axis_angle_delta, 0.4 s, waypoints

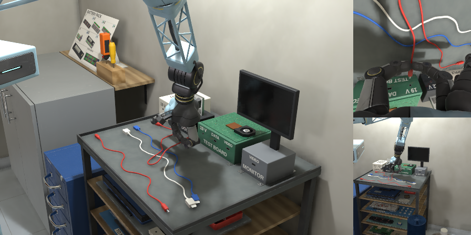R 406 586 43, -16 22 -96, -90 37 24, 0, tips 0 -13 158, 30 126 155, 0 7 160, -30 126 156. Base. Camera 1010 -476 676, -46 79 -41, 86 51 0

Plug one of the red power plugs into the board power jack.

position: 0.6 2.5 0.2; rotation: -0.78 0.59 0.18 7.5; gripper: 0.1; thumb: 0.0 1.0 -0.6; index: 0.0 0.0 0.0; middle: 0.0 -1.6 -1.0; ring: 0.0 0.0 0.0
base: 0.0 0.0 0.0
